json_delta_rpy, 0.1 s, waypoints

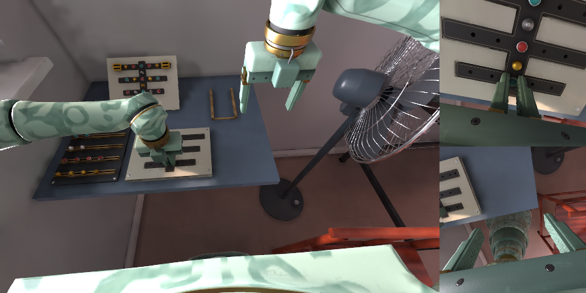R 420 -127 242, 0 0 -100, 0 -100 0, 90. L 422 130 25, 1 -1 -100, 0 -100 1, 12. Base. Camera 146 -5 506, 55 -4 -83, -8 -100 0

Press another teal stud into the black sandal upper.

{"right": {"position": {"x": 1.8, "y": 0.3, "z": -0.9}, "rotation": {"roll": 0.2, "pitch": 0.4, "yaw": 0.3}}, "left": {"position": {"x": -0.5, "y": 0.1, "z": -1.0}, "rotation": {"roll": -0.4, "pitch": 0.0, "yaw": 0.4}, "grip": 0.12}, "base": {"forward": -0.5, "left": -0.4, "turn_left": 0.0}}
